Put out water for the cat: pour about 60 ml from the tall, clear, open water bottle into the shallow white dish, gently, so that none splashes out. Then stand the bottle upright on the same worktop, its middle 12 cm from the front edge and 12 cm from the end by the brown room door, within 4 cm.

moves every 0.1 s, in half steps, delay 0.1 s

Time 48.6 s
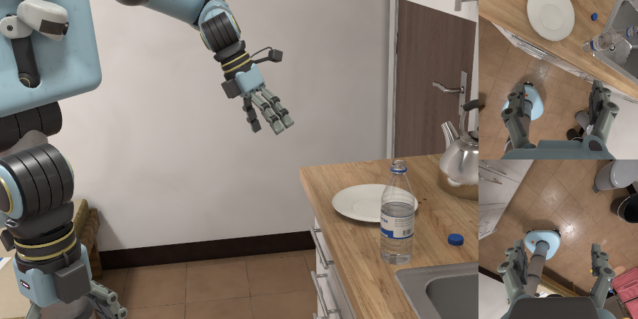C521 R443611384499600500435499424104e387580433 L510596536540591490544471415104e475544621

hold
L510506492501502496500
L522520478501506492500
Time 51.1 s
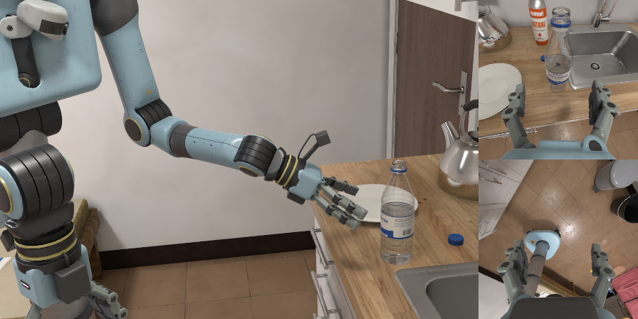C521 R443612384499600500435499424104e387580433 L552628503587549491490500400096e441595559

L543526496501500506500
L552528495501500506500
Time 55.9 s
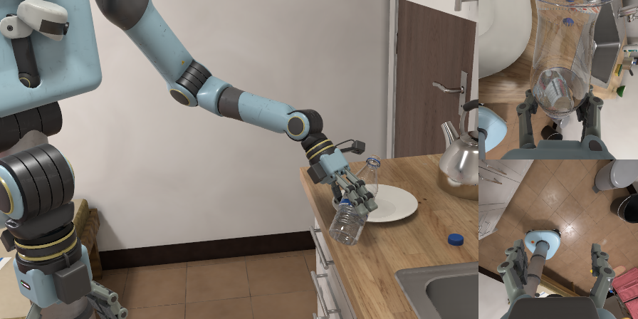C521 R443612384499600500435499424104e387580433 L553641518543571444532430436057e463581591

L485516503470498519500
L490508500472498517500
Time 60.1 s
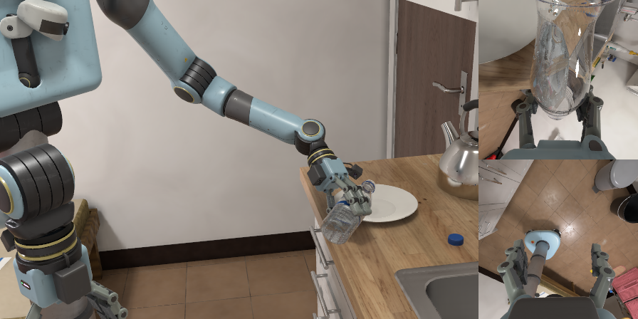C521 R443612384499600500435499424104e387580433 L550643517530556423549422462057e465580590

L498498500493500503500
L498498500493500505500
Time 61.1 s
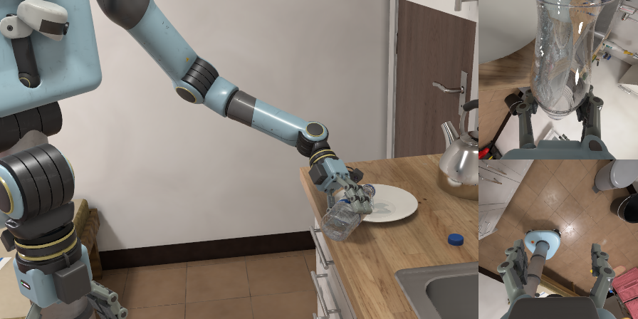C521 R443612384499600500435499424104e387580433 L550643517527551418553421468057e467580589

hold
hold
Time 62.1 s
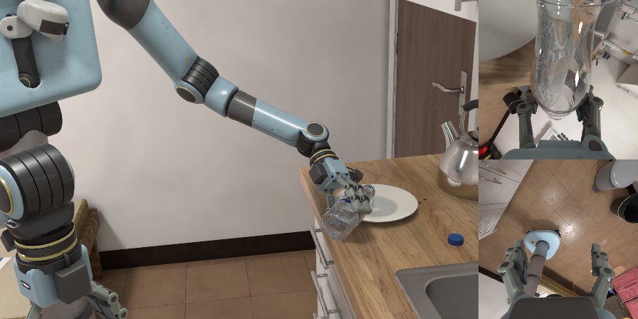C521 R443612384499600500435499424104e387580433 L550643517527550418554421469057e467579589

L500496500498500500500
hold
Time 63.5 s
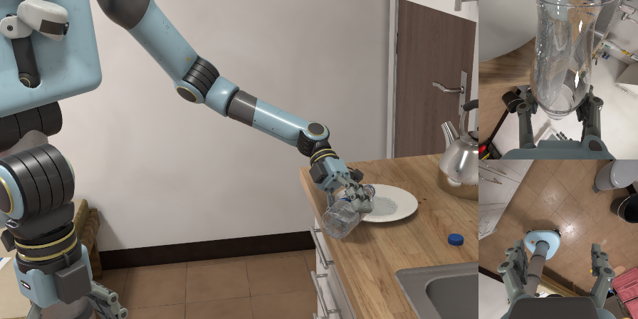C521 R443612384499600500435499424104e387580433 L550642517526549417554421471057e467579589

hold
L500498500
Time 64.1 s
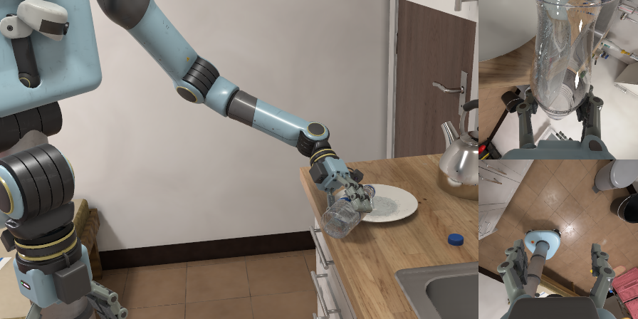C521 R443612384499600500435499424104e387580433 L550642517526548416555421471057e467579589

L500496502
hold
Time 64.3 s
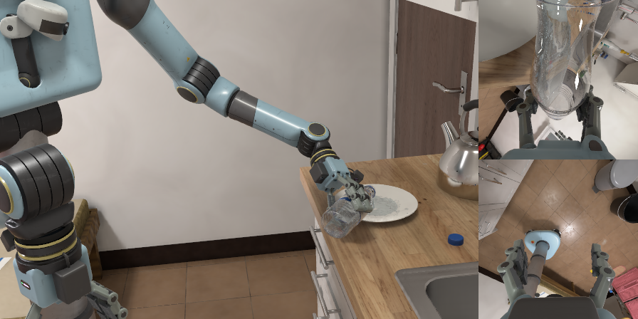C521 R443612384499600500435499424104e387580433 L550642517526548416555421472057e467579589

L498498502
L498504500505500497500
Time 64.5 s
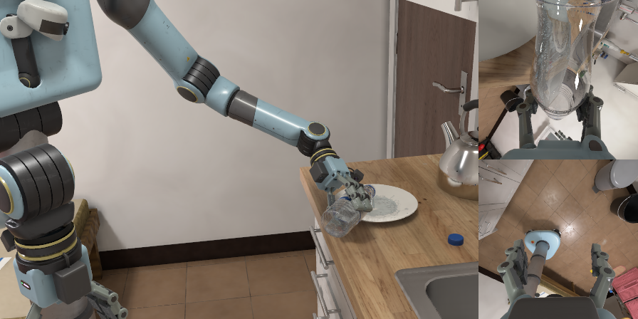C521 R443612384499600500435499424104e387580433 L550642517526548416555421472057e467579589

L498510498514500492500
L498510500521500487500
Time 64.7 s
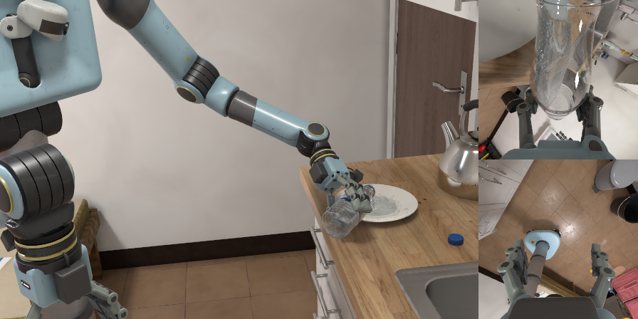C521 R443612384499600500435499424104e387580433 L550643517527551418553421468057e467580589

L500506502525500484500
L501502506530500483500
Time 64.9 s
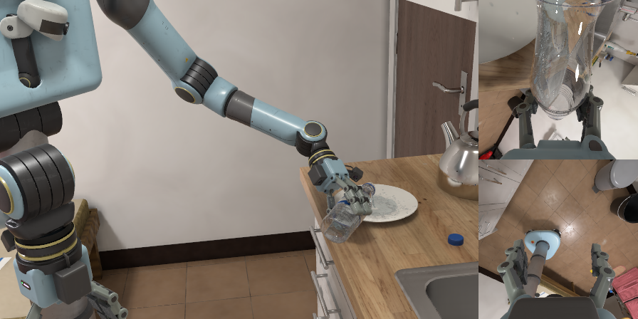C521 R443612384499600500435499424104e387580433 L550644517530557423549422461057e465580590

L503498509532500481500
L505494517532500479500
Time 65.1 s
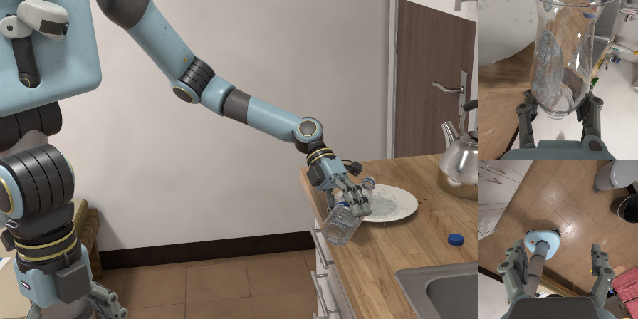C521 R443612384499600500435499424104e387580433 L550644518534563430543424452057e464580592

L509486528532500479500
L511476541532498481500
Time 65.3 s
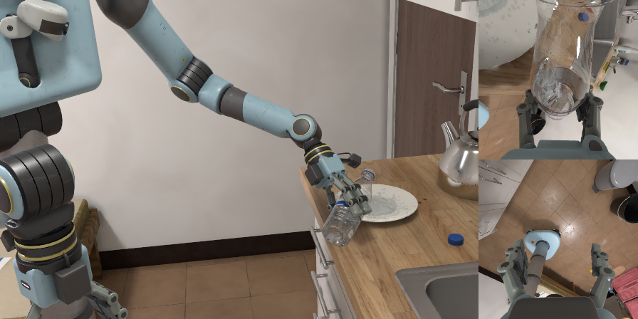C521 R443612384499600500435499424104e387580433 L551643521539568438538427443057e463579594

L511468551532496481500
L513466563532496481500
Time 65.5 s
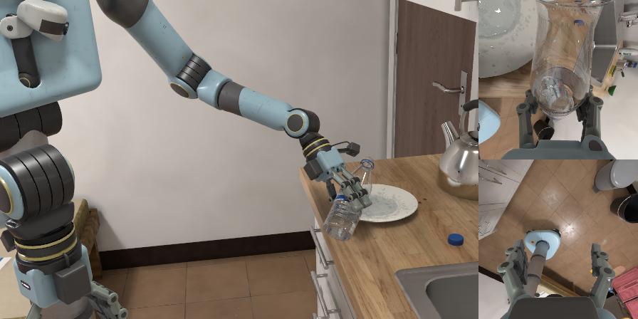C521 R443612384499600500435499424104e387580433 L552639526545572447534431436057e462577598

L514464570532496481500
L517464576534496482500
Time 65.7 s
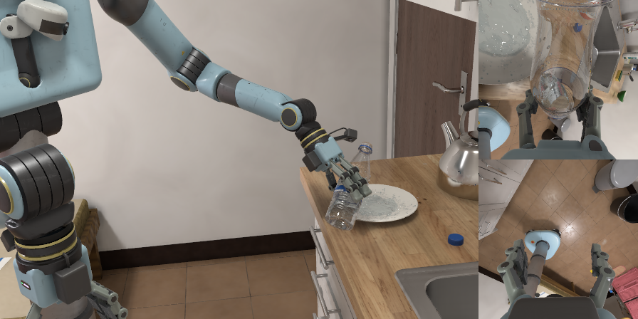C521 R443612384499600500435499424104e387580433 L554635533551574456530437429057e463573604

L517464582534494482500
L519466587534494482500
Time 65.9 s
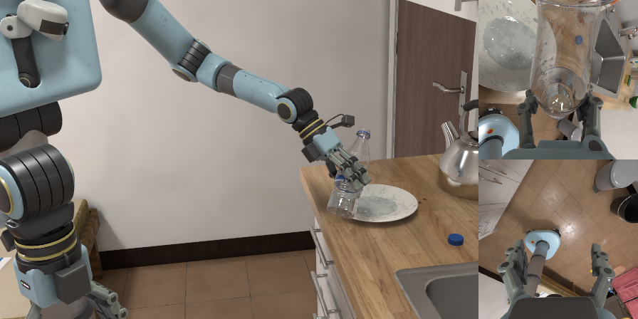C521 R443612384499600500435499424104e387580433 L556632541557575466527444422057e464568609

L518470591534492482500
L519474595533492484500
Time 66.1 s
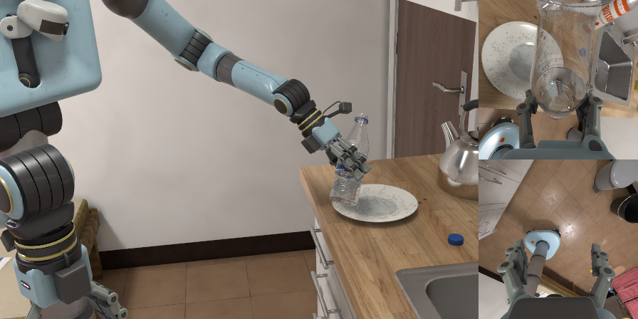C521 R443612384499600500435499424104e387580433 L558628550562575476526452416057e465562614

L519478599533492484500
L520484603535492484500
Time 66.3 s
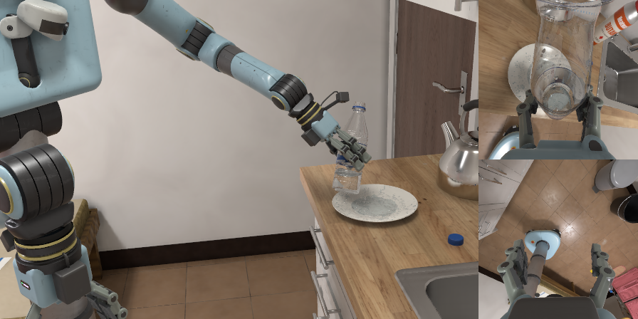C521 R443612384499600500435499424104e387580433 L560626560567573487526461412057e466556618

L519492605535490484500
L519500609535490486500
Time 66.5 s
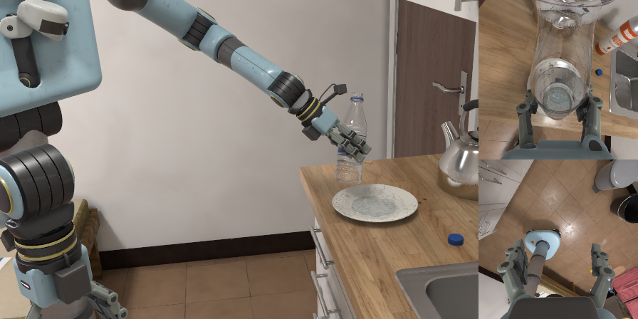C521 R443612384499600500435499424104e387580433 L562625571572570498526470408057e467552621

L519508609535490486500
L517516607533492488500
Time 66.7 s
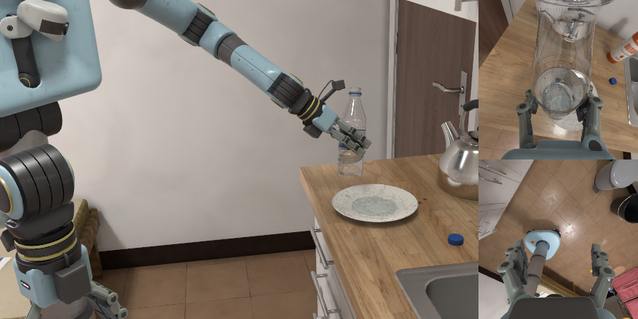C521 R443612384499600500435499424104e387580433 L564626582575566508528480406057e467551622

L514524600530492489500
L511532587526494491500
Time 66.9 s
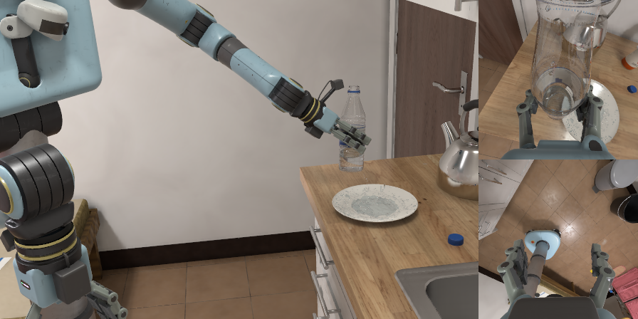C521 R443612384499600500435499424104e387580433 L566628592577561517529489405057e465553622

L509536571522494492500
L507538552517496495500
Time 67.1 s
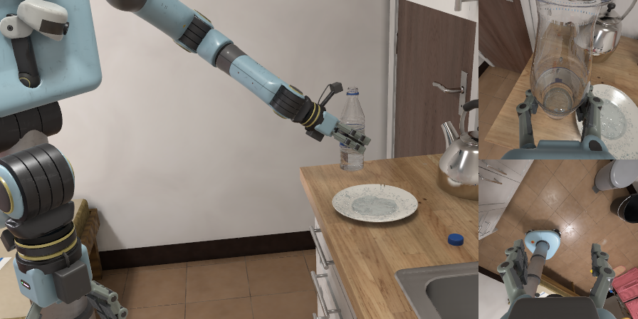C521 R443612384499600500435499424104e387580433 L567632600579557523531496405057e463557620

L504538535511496498500
L498534520506498499500
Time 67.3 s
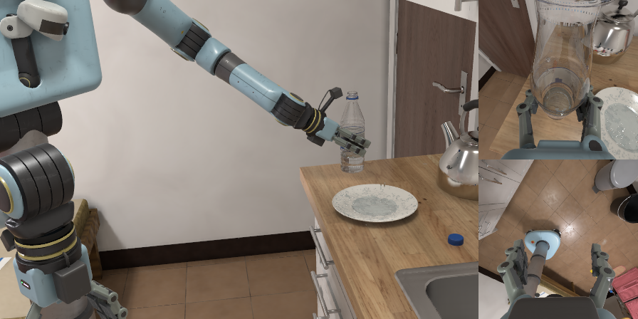C521 R443612384499600500435499424104e387580433 L568635604579555526532500405057e462561617

L496528509
L497522504
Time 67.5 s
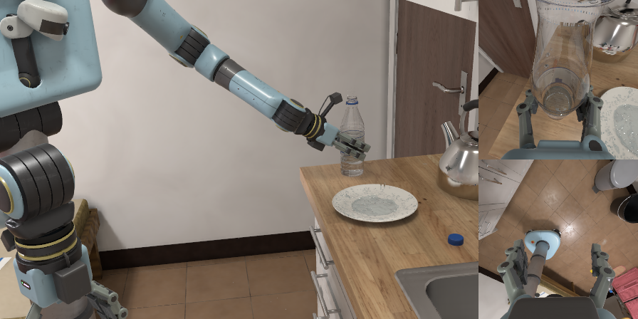C521 R443612384499600500435499424104e387580433 L568638605580554527532501405057e461564615

L498516500
hold
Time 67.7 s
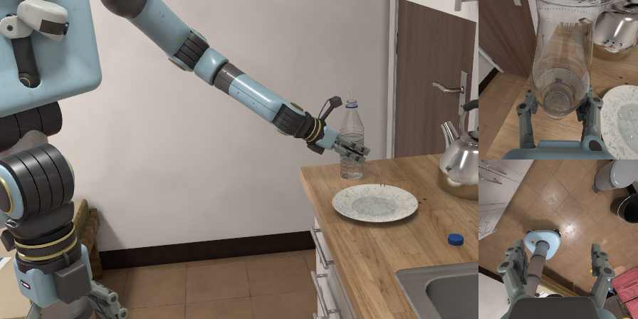C521 R443612384499600500435499424104e387580433 L568640605580554527532500405057e460566614

L498502500
hold
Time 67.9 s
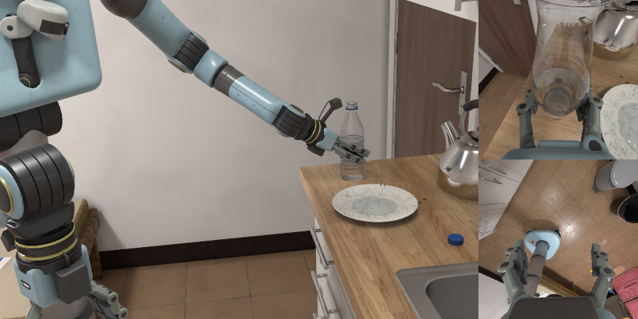C521 R443612384499600500435499424104e387580433 L568641605579554527532501405057e460566613

hold
hold
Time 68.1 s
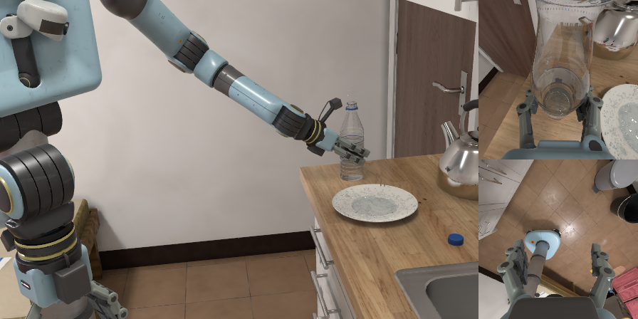C521 R443612384499600500435499424104e387580433 L568641605579554527532500405057e460566613

hold
hold
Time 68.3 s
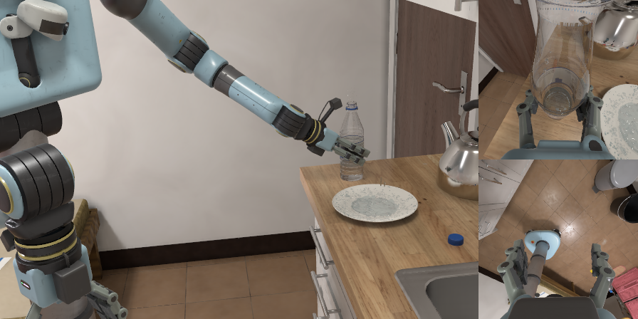C521 R443612384499600500435499424104e387580433 L568641605579554527532500405057e460566613

hold
hold
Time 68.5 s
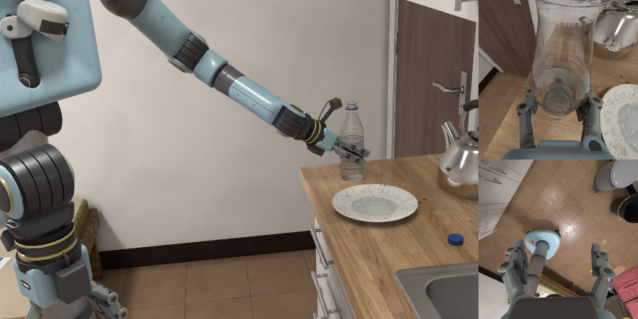C521 R443612384499600500435499424104e387580433 L568641605579554527532500405057e460566613

hold
L500498500500500500522
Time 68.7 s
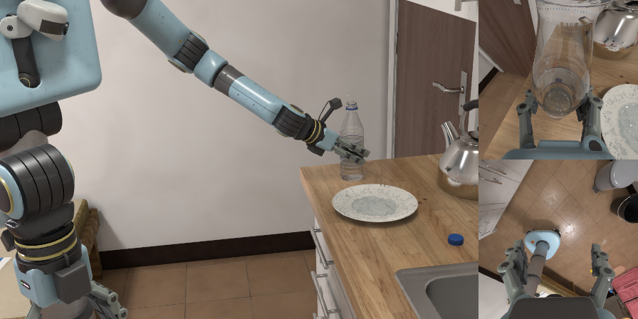C521 R443612384499600500435499424104e387580433 L568641605579554527532500405057e460566613

hold
hold
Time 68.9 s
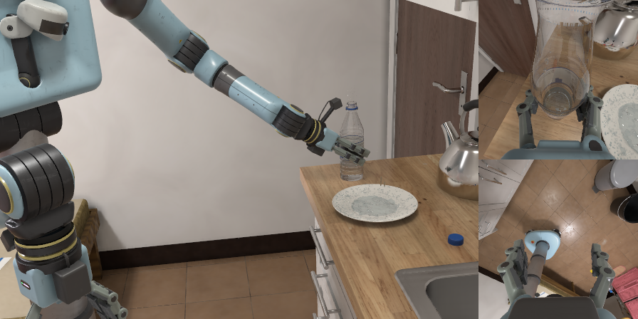C521 R443612384499600500435499424104e387580433 L568641605579554527532500405065e460566613

L498500500
L498500502500500500527
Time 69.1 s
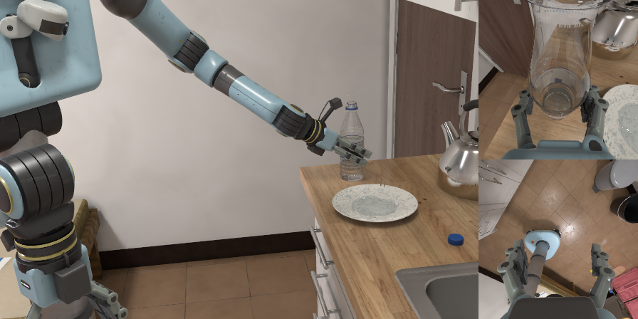C521 R443612384499600500435499424104e387580433 L568641605579554527532500405080e460566613

L490498498
L481492494
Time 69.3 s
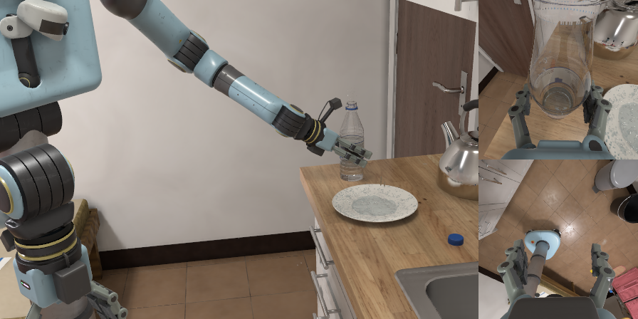C521 R443612384499600500435499424104e387580433 L567641605579554527532500405097e460566614

L464484487
L446478482
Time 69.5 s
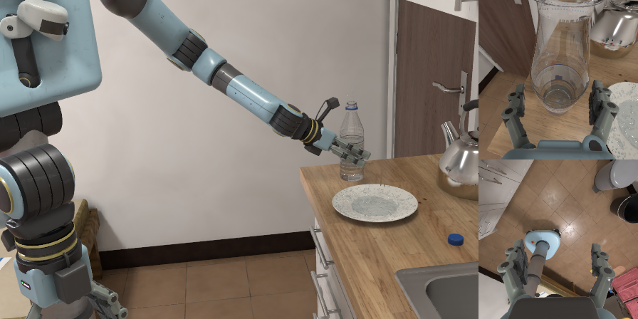C521 R443612384499600500435499424104e387580433 L564639604579554527532500405104e459564616

L433470476
L423462474
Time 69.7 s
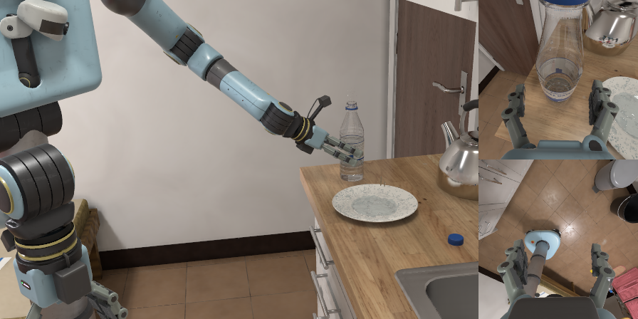C521 R443612384499600500435499424104e387580433 L557636601579554527532500405104e456560621

L423458474
L427456475
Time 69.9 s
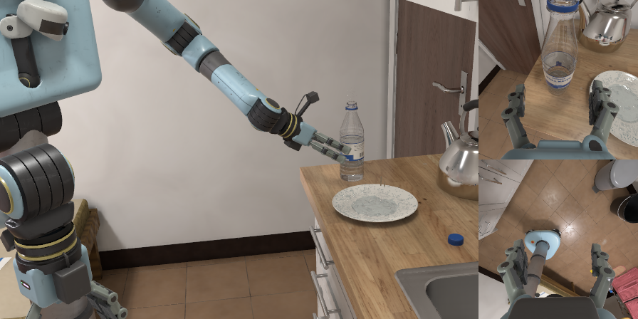C521 R443612384499600500435499424104e387580433 L549632598580554527532500405104e456553626

L441458479
L454464484
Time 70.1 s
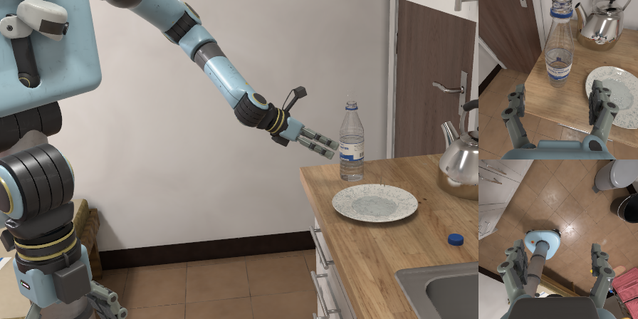C521 R443612384499600500435499424104e387580433 L542627596580554527532500405104e457547629

L473476491
L489490496502498500500
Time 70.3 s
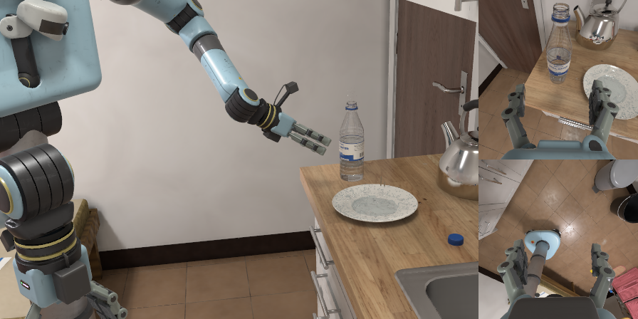C521 R443612384499600500435499424104e387580433 L539625595579555527532500405104e459543630

L498498500
hold
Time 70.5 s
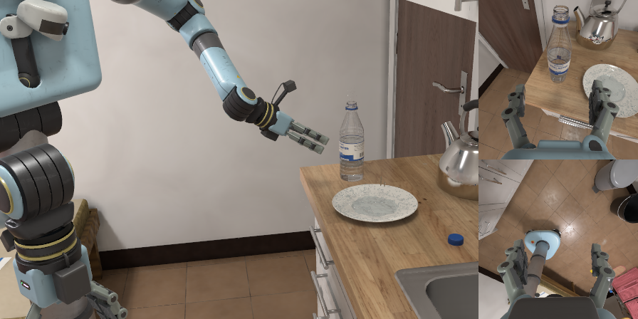C521 R443612384499600500435499424104e387580433 L538625595579554528533501405104e458543630

hold
hold
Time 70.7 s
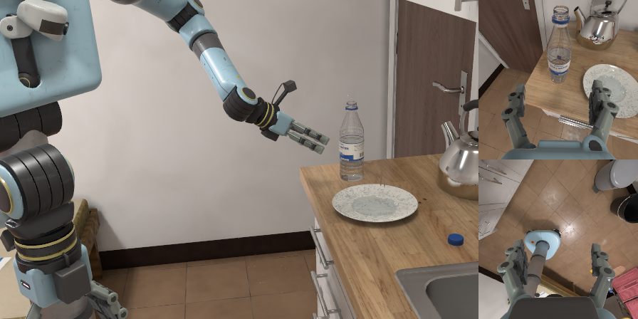C521 R443612384499600500435499424104e387580433 L538624595579554528533501405104e458543630

hold
hold
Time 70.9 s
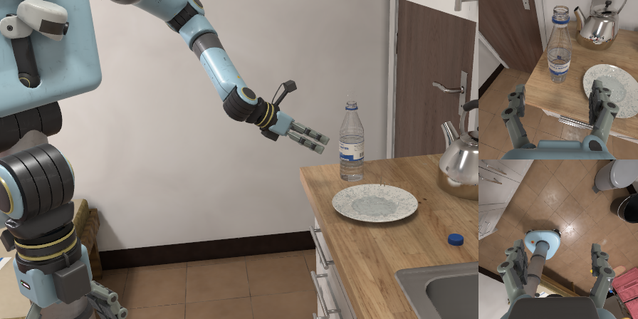C521 R443612384499600500435499424104e387580433 L539624595579554528533501405104e458543630

hold
hold
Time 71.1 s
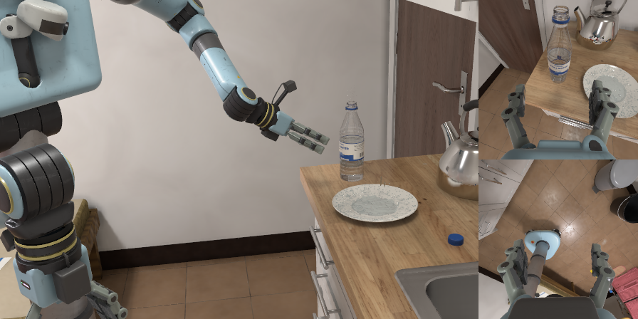C521 R443612384499600500435499424104e387580433 L539624595579554528533501405104e458543630

hold
hold
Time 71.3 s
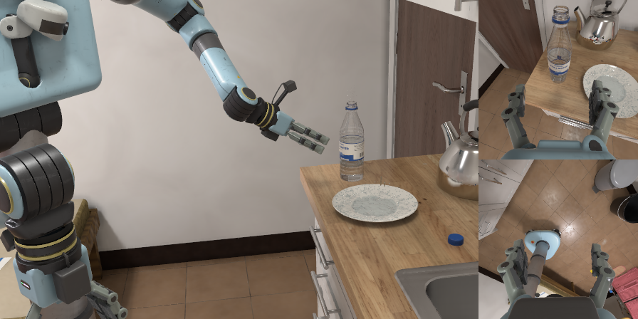C521 R443612384499600500435499424104e387580433 L539624595579554528533501405104e458543630

hold
hold
